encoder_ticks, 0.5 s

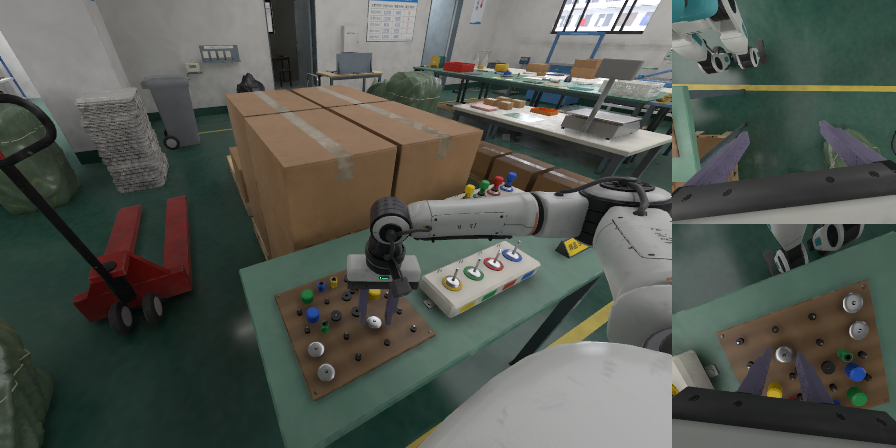R joints 69 71 -83 120 -102 83 -94, 370 -316 28, 0 0 -100, 59 81 0, 44. L joints 141 60 -124 101 -65 97 -144, 417 341 281, 0 0 -100, 0 100 0, 128. Torso joints 352. Base. Camera 142 -50 528, 66 -46 -59, -58 -82 0
2836,2858,1107,3415,889,2990,974,44,3650,2729,641,3201,1311,3154,408,128,352,0,0,2048

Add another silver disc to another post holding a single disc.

2825,2855,1102,3410,876,2977,975,29,3650,2729,641,3201,1311,3154,408,128,352,0,0,2048
